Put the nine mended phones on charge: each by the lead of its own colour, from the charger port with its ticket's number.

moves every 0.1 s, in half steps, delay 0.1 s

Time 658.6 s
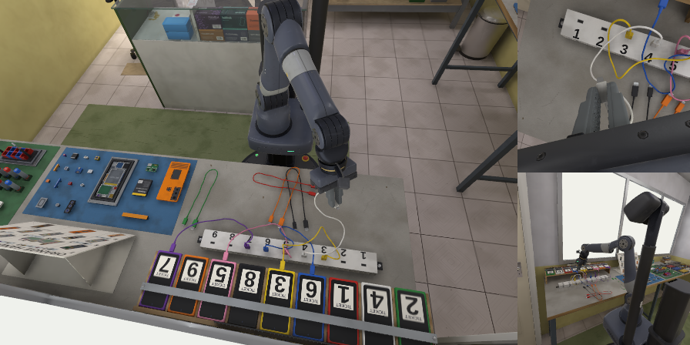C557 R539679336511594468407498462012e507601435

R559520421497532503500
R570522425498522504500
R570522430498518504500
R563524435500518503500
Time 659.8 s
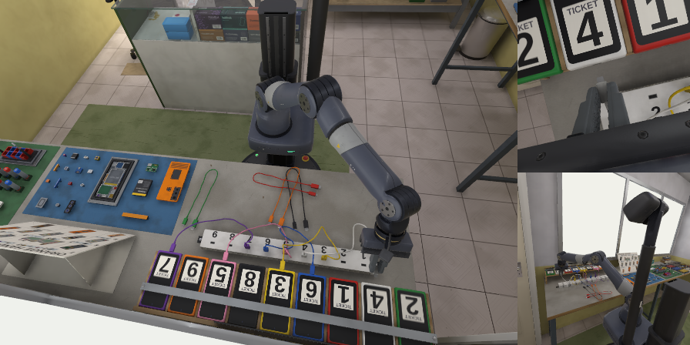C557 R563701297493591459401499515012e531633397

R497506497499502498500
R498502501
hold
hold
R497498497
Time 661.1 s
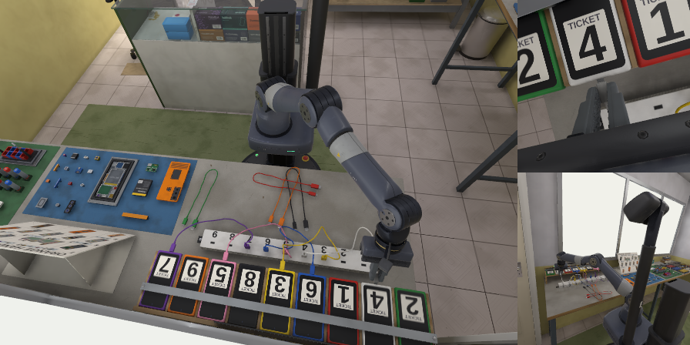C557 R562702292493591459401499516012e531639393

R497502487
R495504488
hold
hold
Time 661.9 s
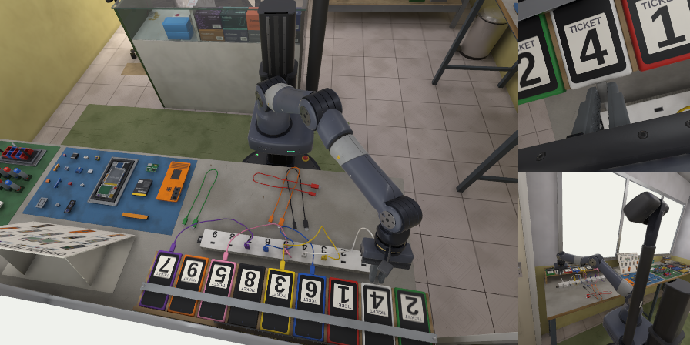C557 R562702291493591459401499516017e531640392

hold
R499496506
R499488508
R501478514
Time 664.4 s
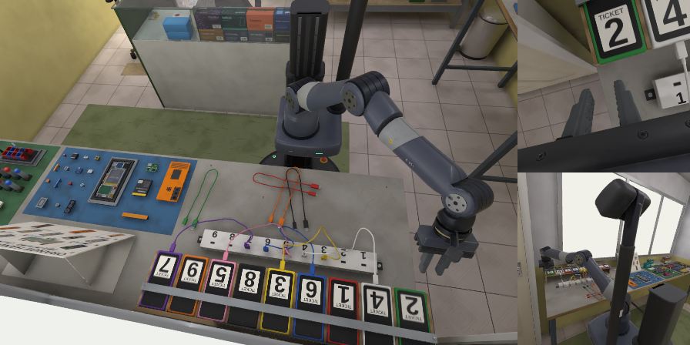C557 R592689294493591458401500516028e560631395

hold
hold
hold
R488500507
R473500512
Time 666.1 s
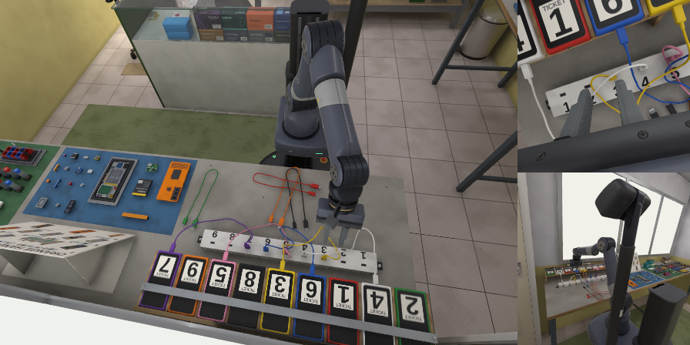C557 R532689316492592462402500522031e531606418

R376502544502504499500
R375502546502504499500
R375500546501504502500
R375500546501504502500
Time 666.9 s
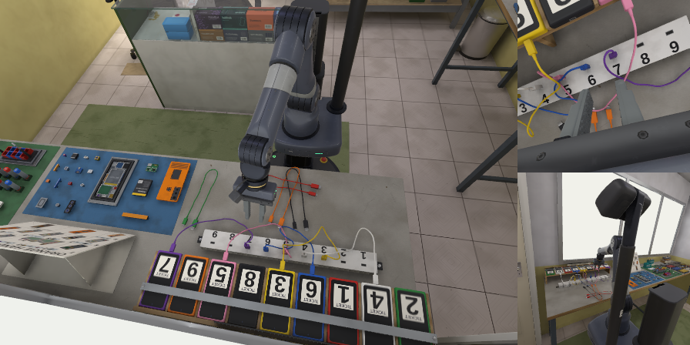C557 R478689335491593465404501527031e514602428

R376502544501504502500
R378502543501504502500
R382508542503504500500
R386512541
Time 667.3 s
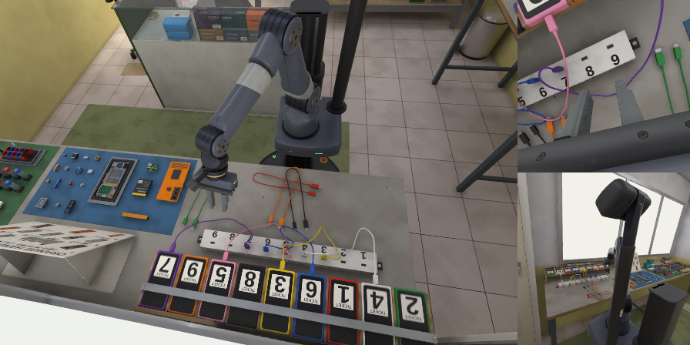C557 R450689344490593466405500530031e504604428

R398522537501504502500
R407532535501504502500
R425536528
R438534522501502502500
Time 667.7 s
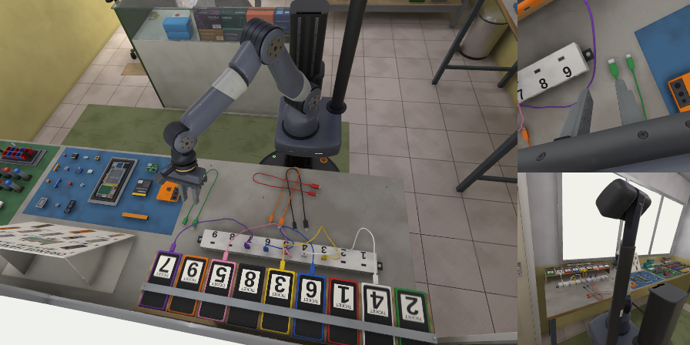C557 R427693353489594468405500532031e493609426

R457526517
R475516510500502500500
R489508506
hold
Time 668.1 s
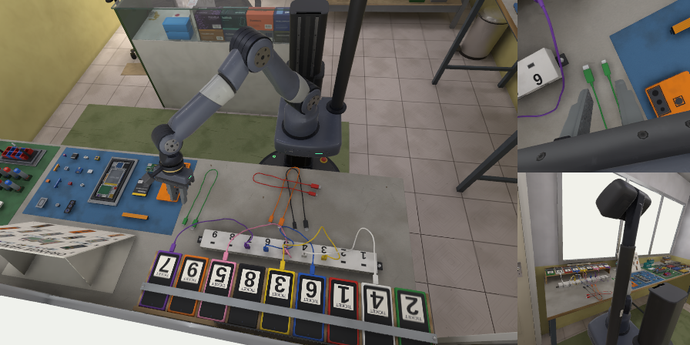C557 R417699356489594468406500533031e486613425

hold
hold
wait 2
R502500499
hold
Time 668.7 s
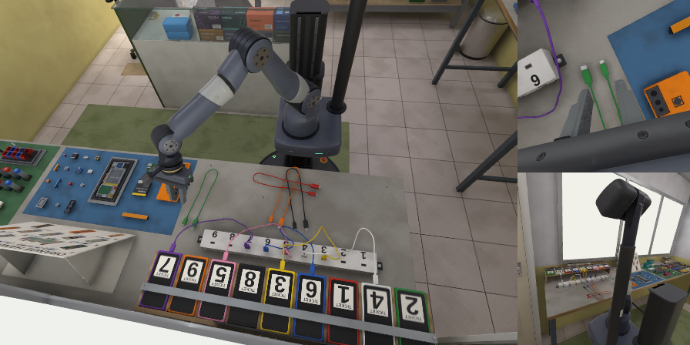C557 R417699356489594468406500533031e486613425

R503502500
hold
hold
R500516497
R498534491497498503497
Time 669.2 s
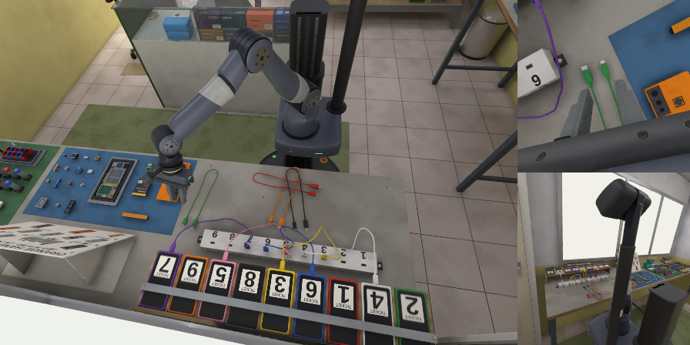C557 R417699356488594468406500533031e486613424

R496558485494496502500
R493574482491496502500
R493582482491496502500
R495576484493496504500
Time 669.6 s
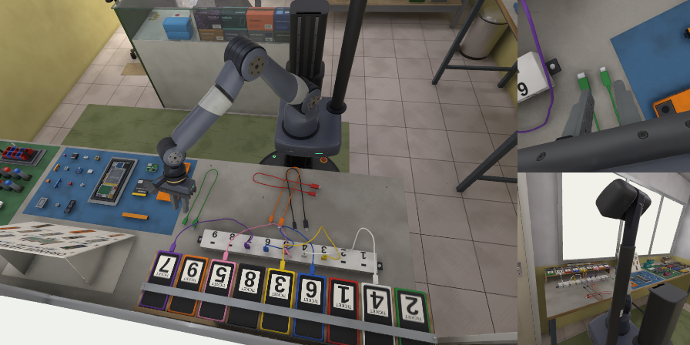C557 R416713353488592464405500531028e482617421

R497562487494496502500
R498546491
R499528496498500501500
R500516497
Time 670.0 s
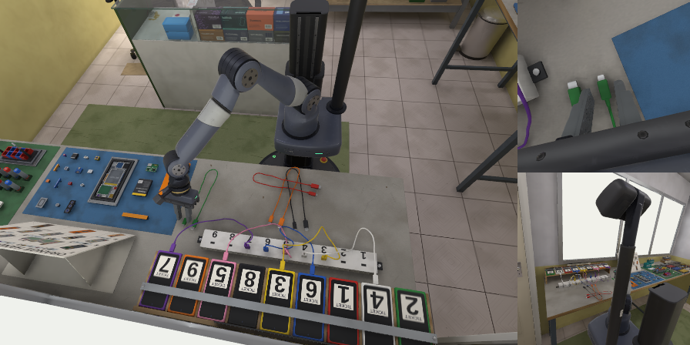C557 R415725350488591460404500529028e477623417

hold
hold
hold
R501502502500500500472
hold
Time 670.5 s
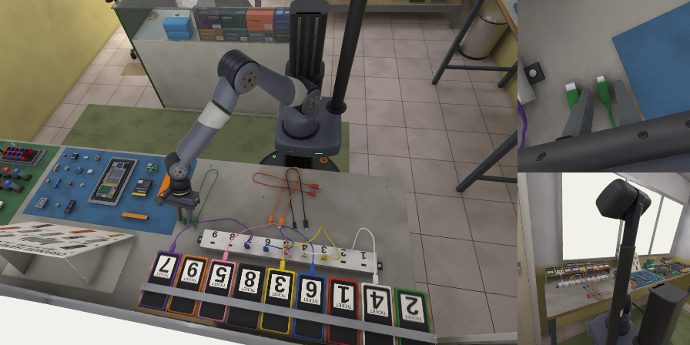C557 R415726350488591460404500529028e477624417

hold
hold
hold
hold
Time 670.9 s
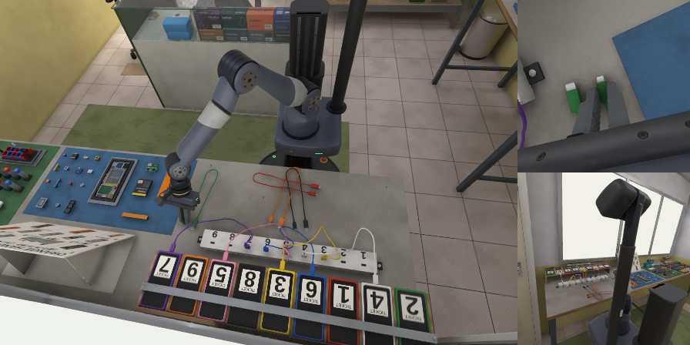C557 R415726350488591460404500529012e476624416

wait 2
R500494503
R500484503
R503466503498500501500
R505448506496500501500
R510422512494502502500
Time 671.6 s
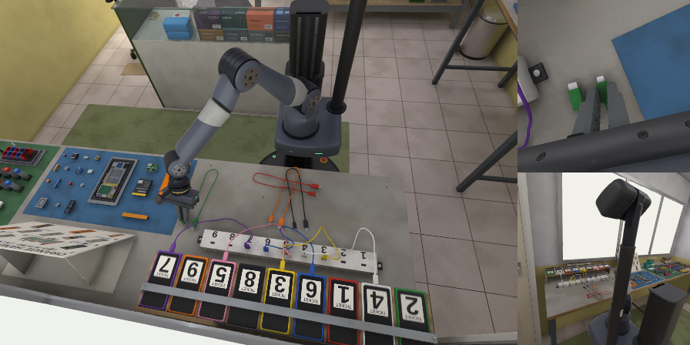C557 R415722350487591460404500529012e478622418

R514400517493502504500
R521380522490502503500
R522372526487502503500
R520372525488502505500
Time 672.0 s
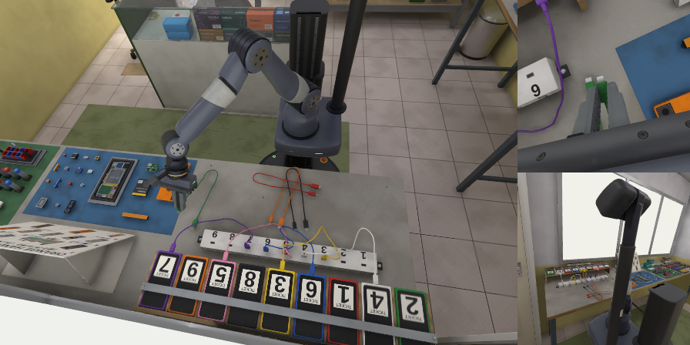C557 R418701353485588455405499530012e487612426

R522370524488502505500
R523368522485502504500
R522368521485500504500
R522368518488500505500
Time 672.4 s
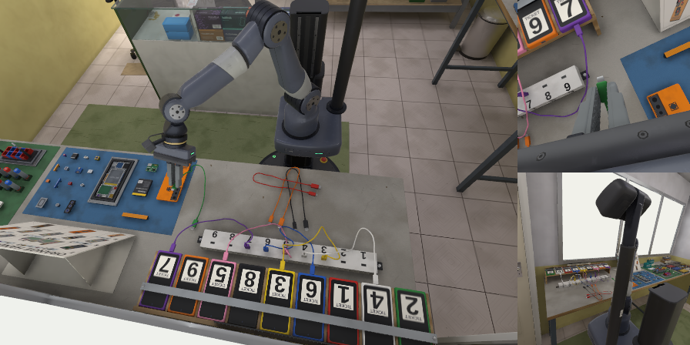C557 R422673358481582447405499532012e500603438

R521368516488502505500
R523368515487502503500
R523368515485502504500
R523372515487502506500
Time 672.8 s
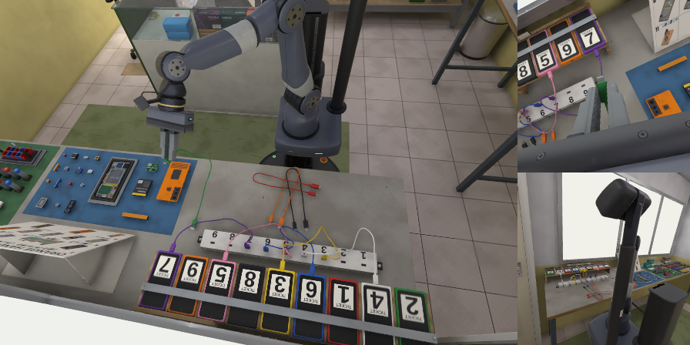C557 R427643362478576439406499533012e510598446

R523372515488502505500
R526372513487502503500
R532382510487500503500
R549402509490500503500
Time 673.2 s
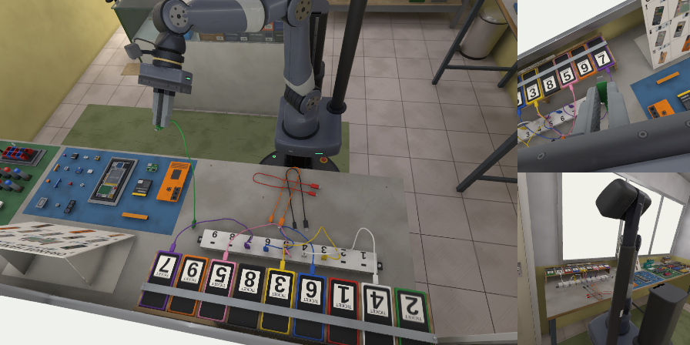C557 R432615365474569433406499535012e515597450

R566430505494502502500
R590458499496500501500
R607480495
R617494492
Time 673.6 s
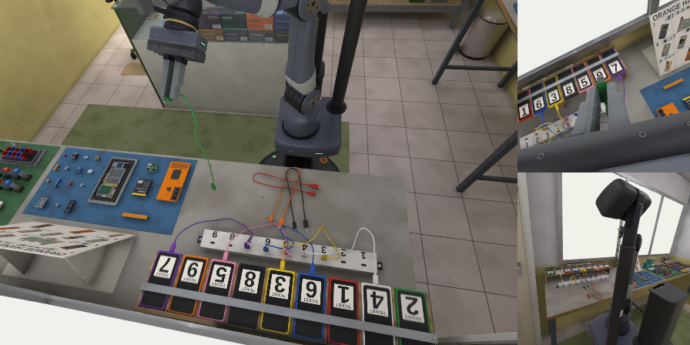C557 R446598366473565429407500536012e523596455

R617498492500500500500
R617500492
R615500492
R607500492
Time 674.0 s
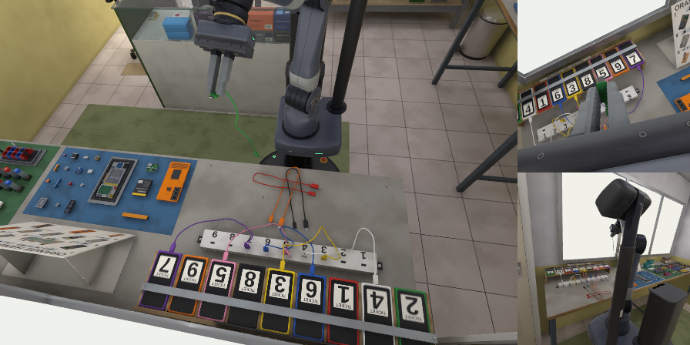C557 R472596364472564429407499536012e533596467

R600500493
R595500492
R593502494
R590502493
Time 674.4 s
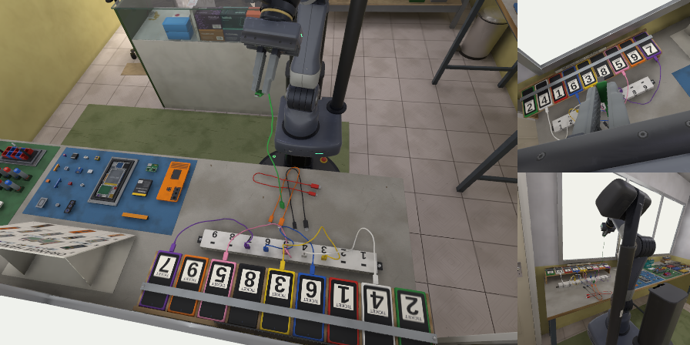C557 R495596362472564429407499536012e532598476

R590500493
R589500492
R589500492
R592500492
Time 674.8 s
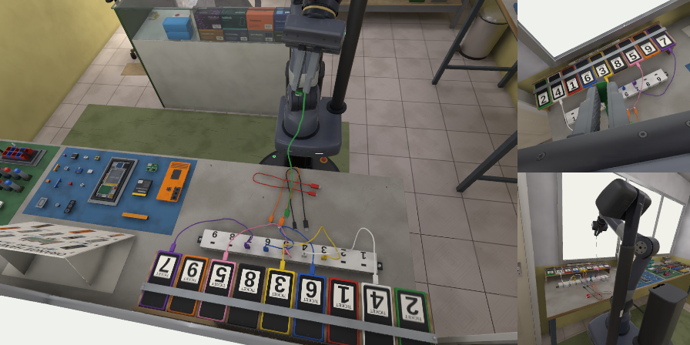C557 R515595360472564429407499536012e526598477

R599502491
R606502491
R607500492
R600500493
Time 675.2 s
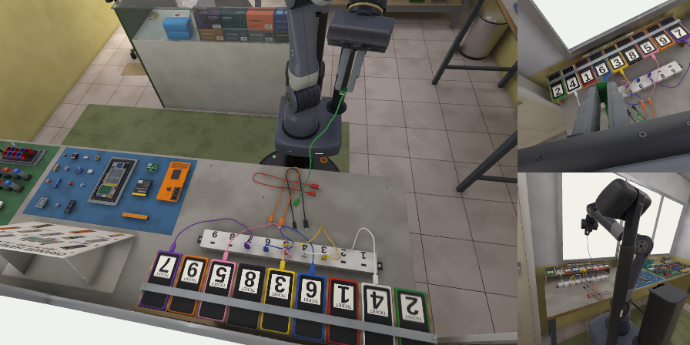C557 R537595359472564429407499536012e522597470

R587500493
R563500495
R540502496
R516502500
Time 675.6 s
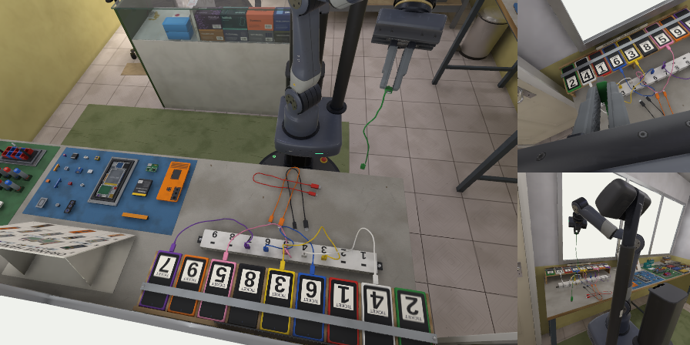C557 R556594357472564429407499536012e526596460

R503502500
hold
hold
hold
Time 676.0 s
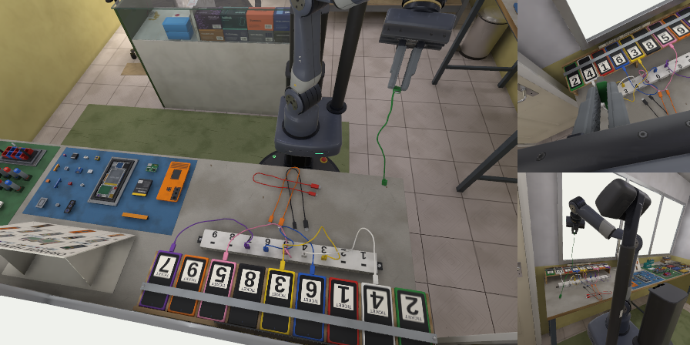C557 R558594357472564428407499536012e527596458

hold
R493502501
hold
hold
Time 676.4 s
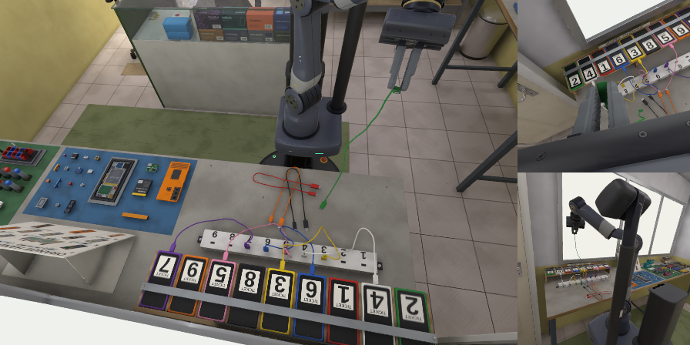C557 R558594357472564428407499536012e527596459

hold
hold
hold
hold
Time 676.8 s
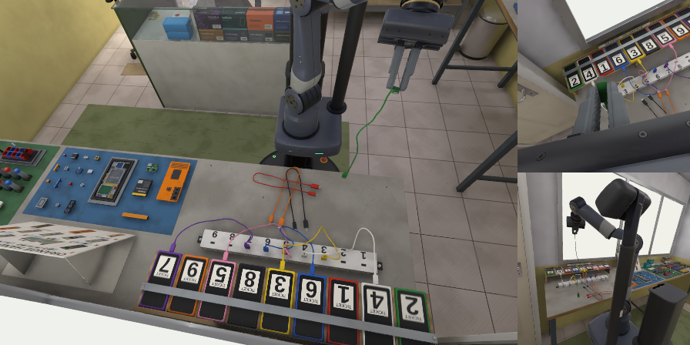C557 R558594357472564428407499536012e527596459

hold
hold
hold
hold
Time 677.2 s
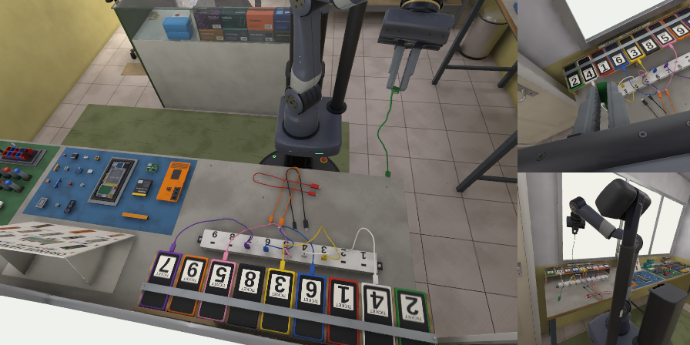C557 R558594357472564428407499536012e527596459

hold
hold
hold
hold
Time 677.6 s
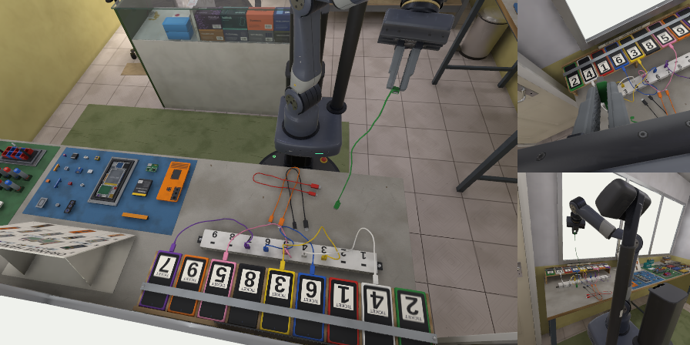C557 R558594357472564428407499536012e527596459

hold
hold
hold
hold
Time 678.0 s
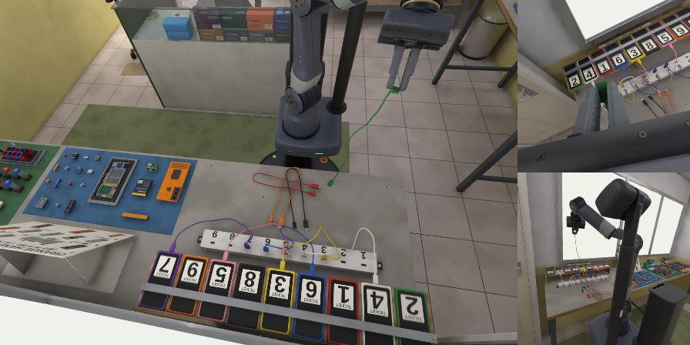C557 R558594357472564428407499536012e527596459

hold
hold
hold
hold
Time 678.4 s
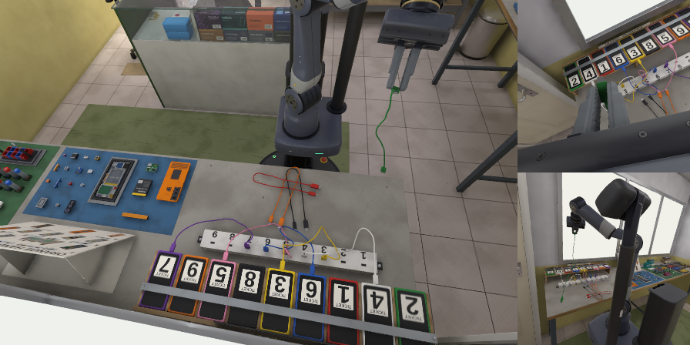C557 R558594357472564428407499536012e527596459

hold
hold
hold
hold
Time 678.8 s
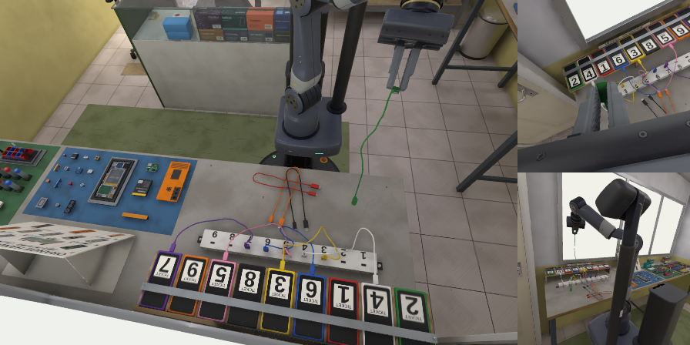C557 R558594357472564428407499536012e527596459

hold
hold
hold
hold
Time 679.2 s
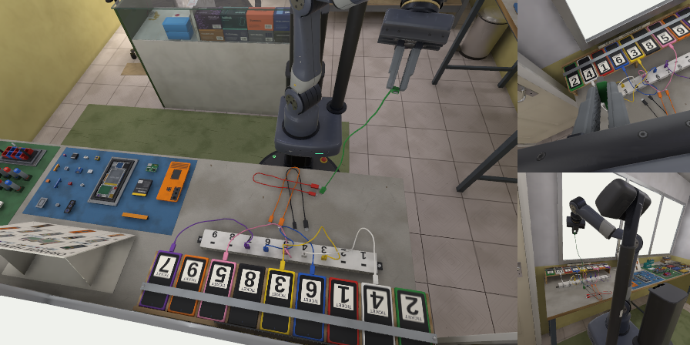C557 R558594357472564428407499536012e527596459

hold
hold
hold
hold
